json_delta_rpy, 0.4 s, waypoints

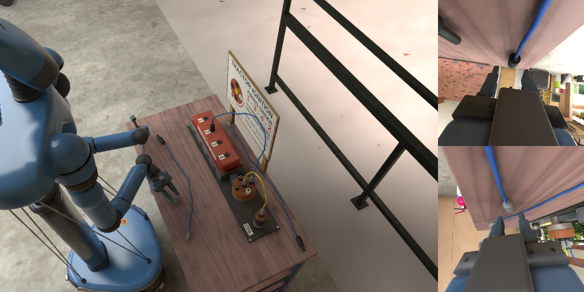R 379 -123 847, 34 -62 -71, 88 48 0, 33. L 358 344 846, 10 76 -64, -99 13 0, 50. Base. Camera 226 -909 2319, 26 53 -81, 90 -43 1

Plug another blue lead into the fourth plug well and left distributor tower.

{"right": {"position": {"x": -1.2, "y": -3.5, "z": -29.8}, "rotation": {"roll": 0.0, "pitch": 0.0, "yaw": 0.5}}, "left": {"position": {"x": -1.8, "y": 2.7, "z": -29.0}, "grip": 0.41}}
